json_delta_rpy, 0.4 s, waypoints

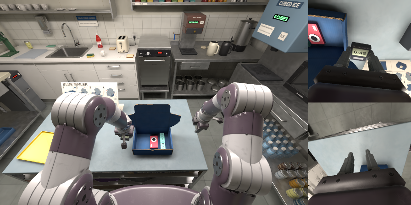R 470 -266 1021, 20 0 -98, -98 0 -20, 36. L 423 171 1011, 28 15 -95, 3 99 16, 51. Base. Head 0 43. Camera 25 -1 1659, 73 0 -69, 0 -100 0

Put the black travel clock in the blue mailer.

{"right": {"position": {"x": 0.3, "y": -0.3, "z": -0.2}, "rotation": {"roll": 0.1, "pitch": 0.0, "yaw": 0.0}}, "left": {"position": {"x": 13.8, "y": -93.8, "z": -32.1}, "rotation": {"roll": -9.2, "pitch": -4.4, "yaw": 2.2}, "grip": 0.52}, "base": {"forward": 0.1, "left": 0.0, "turn_left": 0.0}}
